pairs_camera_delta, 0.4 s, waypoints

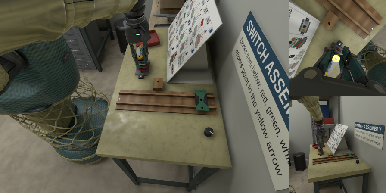R -18 -158 636, 8 60 80, -98 20 -5, 22. Camera 521, -8 -60 -80

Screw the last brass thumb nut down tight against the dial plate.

position x=-13 y=-3 z=+4 rotation rx=+3.9 ry=+29.7 rz=+39.9 grip=-8
